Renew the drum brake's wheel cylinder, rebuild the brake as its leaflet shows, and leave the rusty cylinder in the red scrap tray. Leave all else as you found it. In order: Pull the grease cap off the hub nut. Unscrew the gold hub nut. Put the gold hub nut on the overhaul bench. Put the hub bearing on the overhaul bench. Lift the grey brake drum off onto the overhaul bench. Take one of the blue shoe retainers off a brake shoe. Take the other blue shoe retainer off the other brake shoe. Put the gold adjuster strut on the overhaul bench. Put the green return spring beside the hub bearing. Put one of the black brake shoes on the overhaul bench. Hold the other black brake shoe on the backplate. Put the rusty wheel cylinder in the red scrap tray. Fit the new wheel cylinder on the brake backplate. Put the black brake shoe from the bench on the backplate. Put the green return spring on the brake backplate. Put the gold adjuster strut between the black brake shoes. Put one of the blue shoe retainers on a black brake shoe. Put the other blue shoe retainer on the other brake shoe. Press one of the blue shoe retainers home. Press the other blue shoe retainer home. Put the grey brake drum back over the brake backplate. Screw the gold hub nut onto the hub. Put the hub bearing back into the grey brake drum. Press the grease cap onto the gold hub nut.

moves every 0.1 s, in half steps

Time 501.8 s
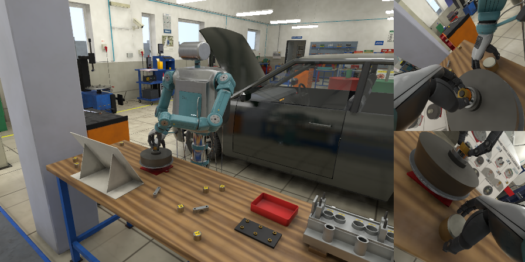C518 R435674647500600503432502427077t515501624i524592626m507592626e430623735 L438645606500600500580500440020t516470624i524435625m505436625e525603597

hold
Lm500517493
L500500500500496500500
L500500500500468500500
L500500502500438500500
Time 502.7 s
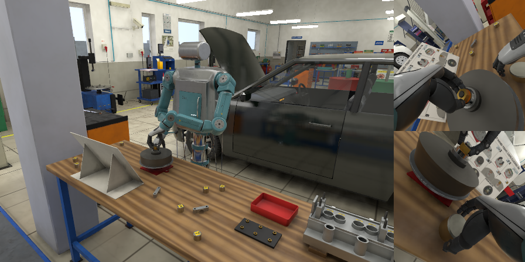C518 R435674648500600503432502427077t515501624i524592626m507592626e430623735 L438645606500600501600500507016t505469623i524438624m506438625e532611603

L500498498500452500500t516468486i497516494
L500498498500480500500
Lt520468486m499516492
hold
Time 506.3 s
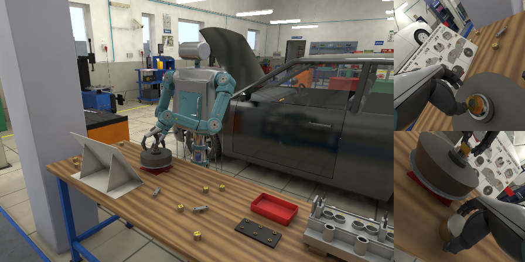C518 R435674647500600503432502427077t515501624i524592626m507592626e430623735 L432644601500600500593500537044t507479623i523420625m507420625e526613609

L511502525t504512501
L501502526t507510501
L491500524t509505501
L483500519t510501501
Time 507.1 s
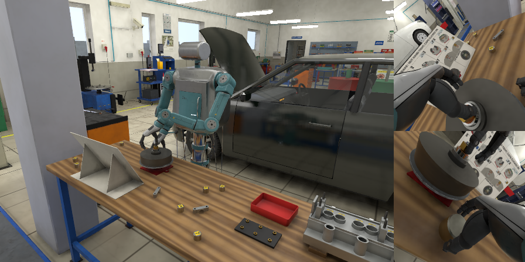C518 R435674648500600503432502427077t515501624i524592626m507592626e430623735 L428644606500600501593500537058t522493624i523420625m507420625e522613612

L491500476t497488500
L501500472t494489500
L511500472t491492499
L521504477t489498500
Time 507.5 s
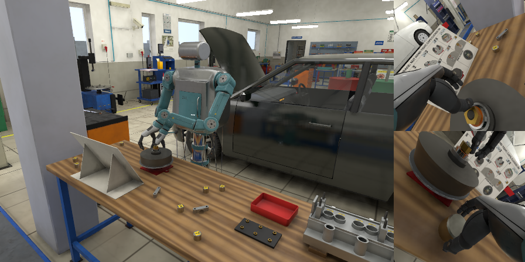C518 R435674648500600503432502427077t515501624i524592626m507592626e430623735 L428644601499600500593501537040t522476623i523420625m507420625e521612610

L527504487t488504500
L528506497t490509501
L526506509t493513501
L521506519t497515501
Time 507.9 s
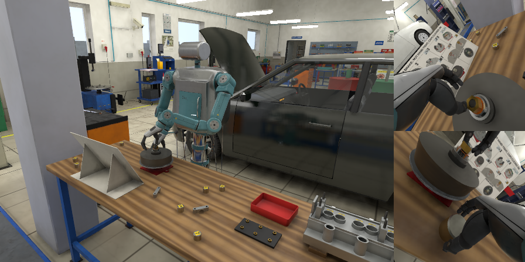C518 R436674647500600503432502427077t515501624i524592626m507592626e430623735 L432644601500600500593500537043t508478623i523420625m507420625e525613609

L513504525t502515501
L503502526t505512501
L491500524t508507501
L483500519t509502501
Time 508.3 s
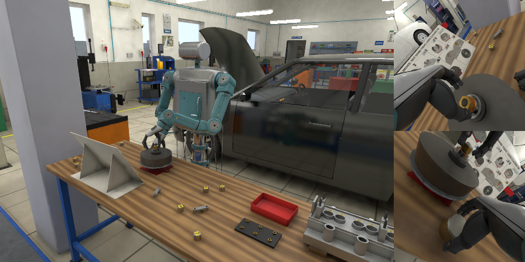C518 R436674648500600503432502427077t515501624i524592626m507592626e430623735 L432644605500600500593500537059t509494624i523420625m507420625e526615611

L479500511t509498501
L478500503t508494501
L478500493t505491500
L483500483t502488500
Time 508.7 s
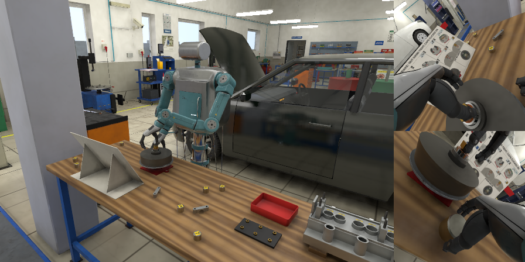C518 R436674648500600503432502427077t515501624i524592626m507592626e430623735 L428644606500600501593500537061t521496624i523420625m507420625e522614612

L489500477t499486500
L497500472t495486500
L509500470t492488500
L521502473t490494499
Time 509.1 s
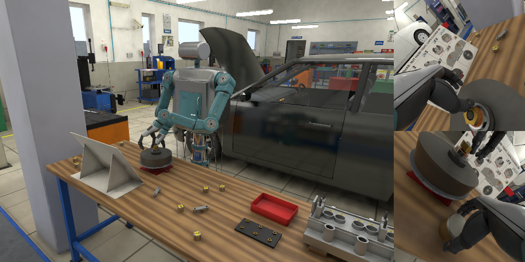C518 R435674648500600503432502427077t515501624i524592626m507592626e430623735 L427643601499600500593501538041t524476624i523420625m507420625e521612611

L527504485t488501500
L528506497t488507500
L526506507t491512501
L521506517t495515501
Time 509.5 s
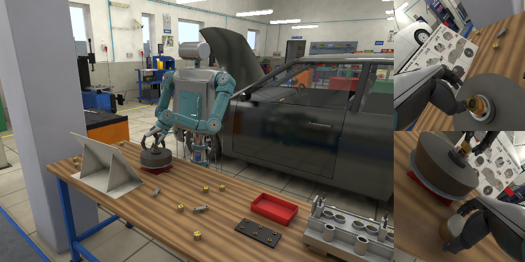C518 R435674647500600503432502427077t515501624i524592626m507592626e430623735 L432644600499600500593500537041t508476623i523420625m507420625e525613610

L513506523t500515502
L505504526t504513501
L495502526t507509501
L485500521t509504501
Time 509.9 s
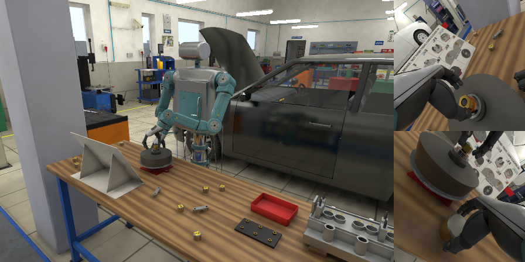C518 R436674648500600503432502427077t515501624i524592626m507592626e430623735 L433644605500600500593500537058t510493624i523420625m507420625e526615611

L479500511t508499501
L478500501t506496501
L480500491t503493500
L485500483t500491500
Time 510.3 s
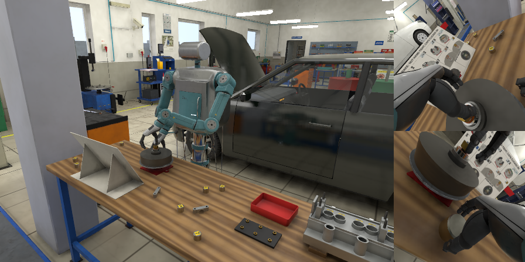C518 R435674648500600503432502427077t515501624i524592626m507592626e430623735 L428644606500600501593500537058t521493625i523420625m507420625e522614612

L491500478t497490500
L499500472t494491500
L509500470t490493499
L519504475t488499499
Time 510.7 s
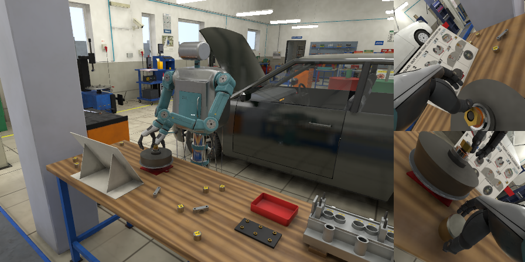C518 R435674648500600503432502427077t515501624i524592626m507592626e430623735 L427643601499600500593501538041t520477624i523420625m507420625e521612611

L527506485t489505500
L528506497t493509501
L528504509t497511501
L525502517t500509501
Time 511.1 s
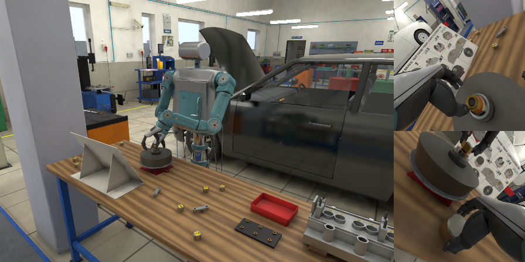C518 R436674647500600503432502427077t515501624i524592626m507592626e430623735 L433644601500600500593500537049t509484624i523420625m507420625e526614610

L529502527t503506500
L530500533t504504500
L521500523t504499500
Lt504498500
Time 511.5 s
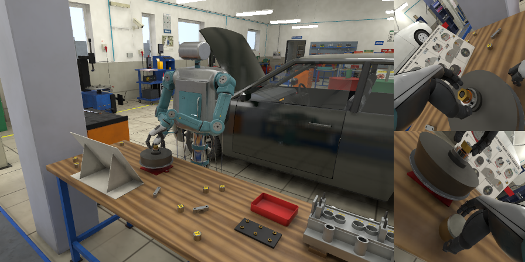C518 R436674648500600503432502427077t515501624i524592626m507592626e430623735 L438644606499600500593500537053t513488624i523420625m507420625e530616612

hold
L500500500t501498500
hold
Lt500499500
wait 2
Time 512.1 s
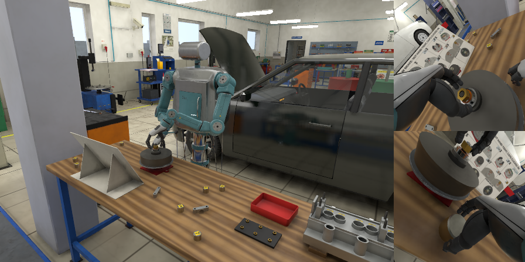C518 R435674648500600503432502427077t515501624i524592626m507592626e430623735 L438644606500600500593500537051t515486624i523420625m507420625e530616612

L500498500500492500500t500495500i500505500m500505500
L500498500500486500500
L500498500500488500500i500505500m500505500
Lt500496500i500505500m500505500
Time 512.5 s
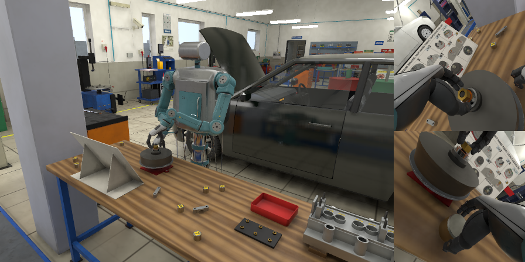C518 R435674648500600503432502427077t515501624i524592626m507592626e430623735 L438644606500600500590500544041t515481624i523425625m507425625e530617613

Li500505500m500505500
Lt500497500i500505500m500505500
Lt500496500i500505500m500505500
Li500505500m500505500
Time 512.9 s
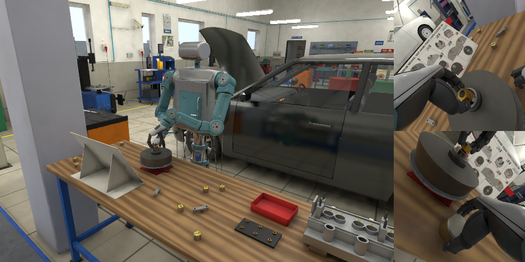C518 R435674648500600503432502427077t515501624i524592626m507592626e430623735 L438644606500600500590500544031t515478624i523432625m507431625e530617613

Lt500496500i500505500m500505500
Lt500496500i500505500m500505500
Lt500496500i501500500m500501500
Lt500496500i500499500
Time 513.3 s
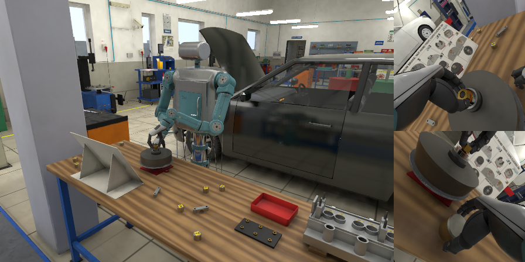C518 R435674648500600503432502427077t515501624i524592626m507592626e430623735 L438644606500600500590500544025t515474624i524434626m507434626e529617613

Lt500498500i500503499m500503499
Lt500493498i499507498m500506498
L500498500t501488497i499510498m499509497
L500496500t501486496i499510498m499509497
L500492500t501486496m499509497
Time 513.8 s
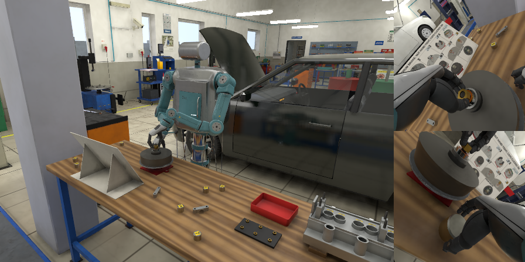C518 R435674647500600503432502427077t515501624i524592626m507592626e430623735 L438643606500600500590500544022t515473624i524436626m506436625e529617613

L502492500
L500494502t502486496i498509497
L500498502i498510497m500505498
hold
hold
